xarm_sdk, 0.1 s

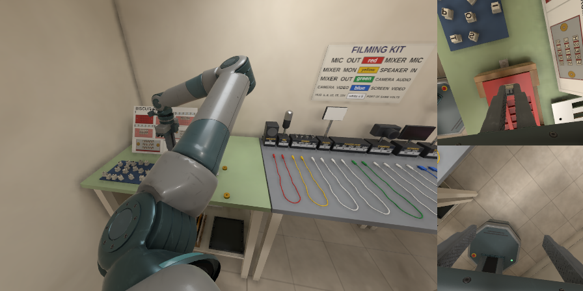R 514 -96 257, 0 0 -100, 0 -100 0, 128. L 210 741 113, 0 1 -100, 69 72 0, 15. Base. Head 60 31. Camera 100 80 526, 43 74 -51, 86 -50 0
right.set_servo_cartesian([514.2, -95.6, 257.0, 179.9, 0.1, -0.1])
right.set_gripper_position(850)
left.set_servo_cartesian([210.0, 741.3, 112.8, 179.9, -0.4, 136.3])
left.set_gripper_position(98)
base.move(0.0, 0.0, 0.0)
head.move(59.9, 30.7)

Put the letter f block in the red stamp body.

right.set_servo_cartesian([514.1, -95.5, 257.1, 180.0, 0.0, -0.1])
left.set_servo_cartesian([279.0, 703.9, 112.5, 179.8, 0.1, 138.8])
left.set_gripper_position(0)
